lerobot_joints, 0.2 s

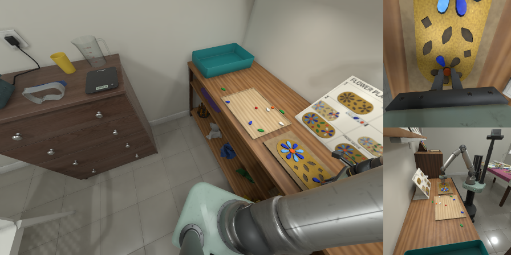R joints 46 25 -4 118 2 38 -107, 332 -334 36, 0 0 -100, 83 -56 0, 18. Torso joints 420. Base. Camera -1 177 640, 52 21 -82, 38 -93 0
{"j1.pos": 45.7, "j2.pos": 24.6, "j3.pos": -3.5, "j4.pos": 117.6, "j5.pos": 2.0, "j6.pos": 37.8, "j7.pos": -106.7, "grip.pos": 16, "t1.pos": 420.2, "forward.pos": 0.0, "left.pos": 0.0, "turn_left.pos": 0.0}

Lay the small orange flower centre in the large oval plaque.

{"j1.pos": 45.8, "j2.pos": 25.2, "j3.pos": -3.5, "j4.pos": 117.7, "j5.pos": 2.0, "j6.pos": 37.0, "j7.pos": -106.7, "grip.pos": 13, "t1.pos": 420.2, "forward.pos": -0.1, "left.pos": 0.0, "turn_left.pos": 0.0}
